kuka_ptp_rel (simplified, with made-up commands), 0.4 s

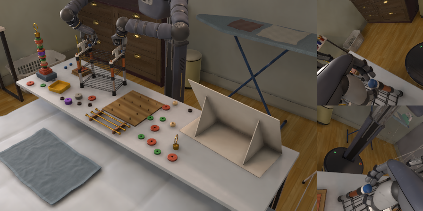R joints 75 14 -84 62 109 -104 -117, 503 -62 233, 0 0 -100, -97 22 0, 26, tips 15 27 124, 23 68 125, 6 68 125, -10 41 58, -22 41 52. L joints 57 56 -71 118 97 -65 -49, 379 130 232, 0 0 -100, 22 98 0, 23, tips 15 -28 124, 23 -66 125, 6 -66 124, -10 -42 56, -22 -42 51. Torso joints 815. Base. Camera 1143 1618 982, -47 -68 -57, -83 56 0

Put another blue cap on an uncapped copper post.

R: PTP_REL {A1 0.19, A2 0.05, A3 0.16, A4 0.15, A5 0.13, A6 -0.22, A7 0.21}
R: GRIP(27.4)
R: SET_ring({ring_x 0.0, ring_y 0.8, ring_z 3.3})
R: SET_little({little_x -0.1, little_y 0.2, little_z 5.7})
L: PTP_REL {A1 0.33, A2 0.08, A3 0.26, A4 0.22, A5 0.31, A6 -0.34, A7 0.28}
L: GRIP(27.0)
L: SET_thumb({thumb_x -0.1, thumb_y 2.3, thumb_z -0.1})
L: SET_index({index_x 0.1, index_y -2.0, index_z 0.7})
L: SET_middle({middle_x 1.1, middle_y -2.0, middle_z 1.2})
L: SET_ring({ring_x 0.0, ring_y 1.2, ring_z 4.3})
L: SET_little({little_x 0.8, little_y 1.0, little_z 5.2})
